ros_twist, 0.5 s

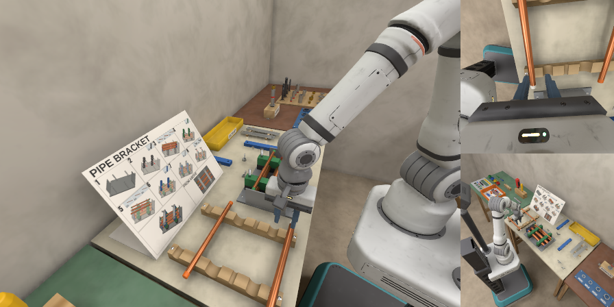R 323 290 99, 1 0 -100, 97 25 1, 32. Base. Camera 185 661 558, 55 -63 -54, -77 -64 -4

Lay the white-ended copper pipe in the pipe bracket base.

twist: {linear: {x: -0.041, y: 0.046, z: -0.030}, angular: {x: 0.00, y: 0.00, z: 0.00}}
gripper: {position: 0.032}
cmd_vel: {linear: {x: 0.000, y: 0.000}, angular: {z: 0.000}}
